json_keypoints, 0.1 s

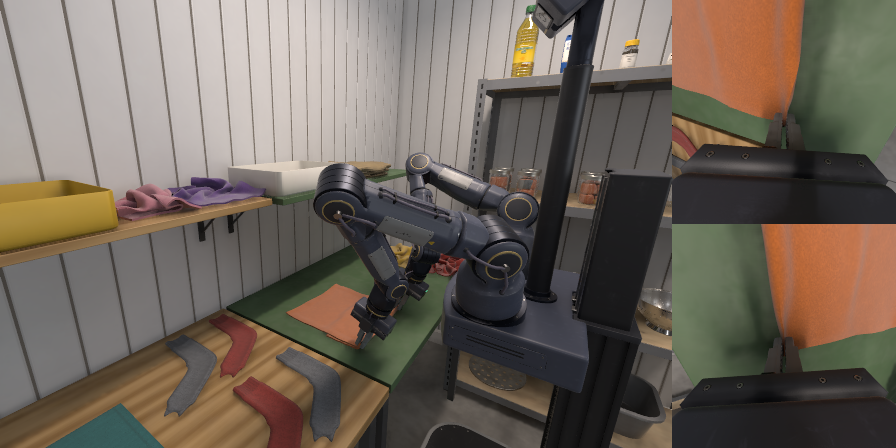R 354 -26 26, 36 0 -93, 93 0 36, 4. L 353 223 25, 36 0 -93, -93 0 -36, 6. Base. Camera -39 904 585, 56 -79 -27, -82 -58 1
{"right": {"points": [311.7, -26.6, 137.9, 343.0, -26.3, 21.5, 365.6, -26.3, 30.1]}, "left": {"points": [309.9, 223.2, 137.3, 340.6, 223.2, 20.6, 364.6, 223.3, 29.8]}, "base": [0.0, 0.0, 0.000]}

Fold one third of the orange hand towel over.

{"right": {"points": [311.3, -26.4, 140.1, 331.7, -26.1, 19.5, 375.8, -26.1, 36.2]}, "left": {"points": [309.4, 223.5, 140.3, 330.3, 223.4, 19.9, 373.9, 223.6, 36.5]}}
